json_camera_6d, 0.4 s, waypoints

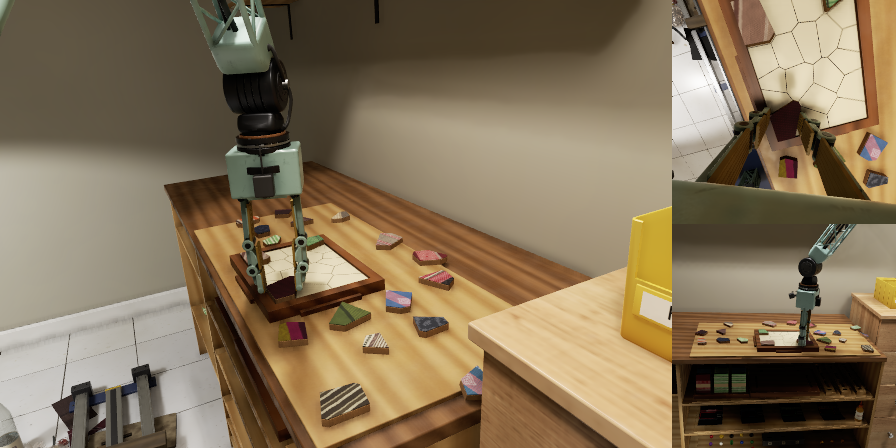R -104 97 865, 7 94 33, 100 -7 0, 55. Base. Camera 1230, -7 -94 -33
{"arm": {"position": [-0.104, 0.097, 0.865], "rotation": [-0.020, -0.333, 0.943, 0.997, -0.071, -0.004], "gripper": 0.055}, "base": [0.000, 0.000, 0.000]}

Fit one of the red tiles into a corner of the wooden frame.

{"arm": {"position": [-0.105, 0.098, 0.865], "rotation": [-0.020, -0.333, 0.943, 0.997, -0.072, -0.004], "gripper": 0.070}, "base": [0.000, 0.000, 0.000]}
